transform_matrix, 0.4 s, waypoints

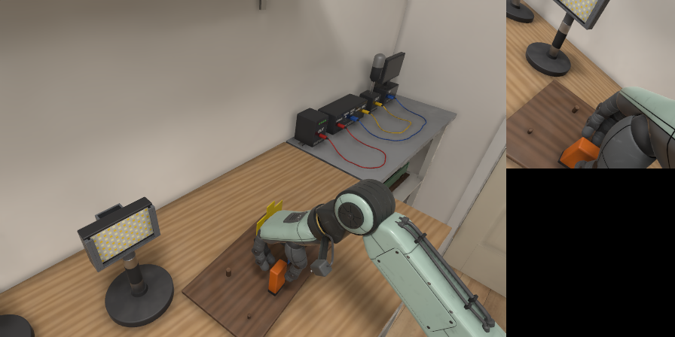R 520 -81 86, 0 0 -100, 100 -5 0, 34, tips 19 30 149, 31 83 150, 8 83 150, -13 48 79. Base. Camera 336 297 641, 45 -67 -59, -82 -58 3
matrix: 0.048 0.999 -0.004 0.520 0.999 -0.048 -0.002 -0.081 -0.002 -0.004 -1.000 0.086; gripper: 0.034; thumb: 0.019 0.030 0.149; index: 0.031 0.083 0.150; middle: 0.008 0.083 0.150; ring: -0.013 0.048 0.079
base: 0.000 0.000 0.000

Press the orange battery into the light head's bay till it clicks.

matrix: 0.053 0.999 -0.001 0.520 0.999 -0.053 0.001 -0.081 0.001 -0.001 -1.000 0.086; gripper: 0.024; thumb: 0.019 0.035 0.149; index: 0.031 0.079 0.150; middle: 0.008 0.077 0.150
